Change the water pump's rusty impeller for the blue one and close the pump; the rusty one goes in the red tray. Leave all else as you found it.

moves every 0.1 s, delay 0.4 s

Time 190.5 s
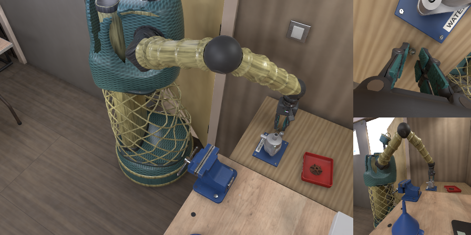C550 R623788477500600500406500534024e538654438

hold
hold
hold
R500499500501500499476
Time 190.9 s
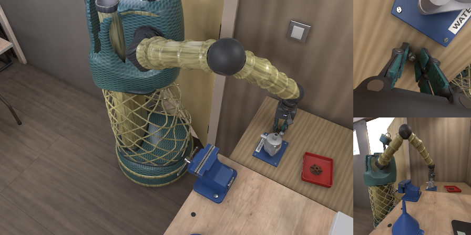C550 R623794477500600500406500534024e540656438

hold
R499500500500500500500
hold
R500500501
hold
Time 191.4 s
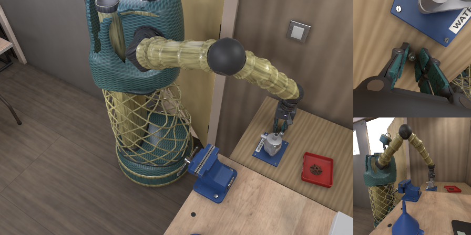C550 R623793476501600501406500534009e540657438

R500495500500493500500
R500486500500481500500
R500475500500469500500e484503485
R499468499499459500500e479504481
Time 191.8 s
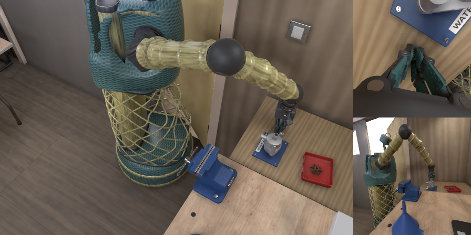C550 R623793477500600500406500534008e540656438

R499465498499454499500e478505480
R500464497500453500500e478505481
R499465495500452500500e479505483
R498466492500452500500e479506483
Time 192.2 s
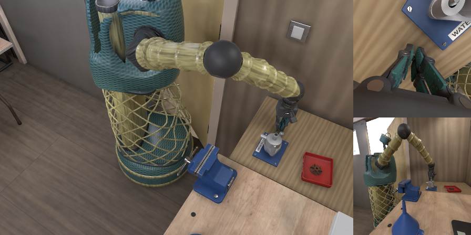C550 R623786476500600500400500501008e534657432

R497471488499455500500e480508483
R496479484499460500500
R495492479500462500500
R494503474500460500500
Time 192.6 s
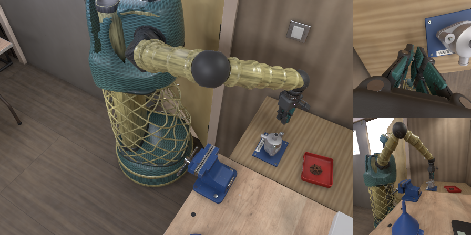C550 R622771474501600500424501435008e524660424

R493511473499459500500e485523481
R494513475499460500500
R495512481499468500500
R497508489500480500500
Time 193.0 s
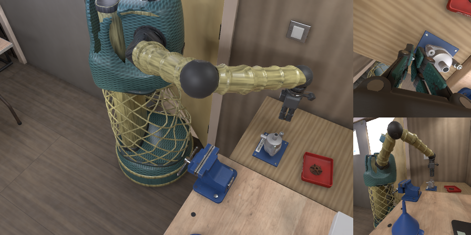C550 R620764465500600501483501401008e516665417

R498506496500491500500
R500505499500497500500
R500503501
R500501501
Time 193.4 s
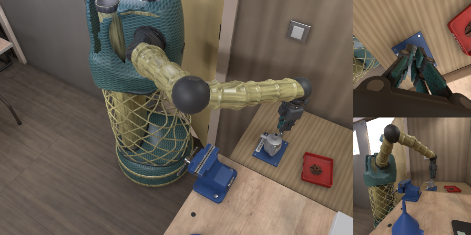C550 R618769456500600500527500404008e512672412

hold
hold
R500501501
R500503501
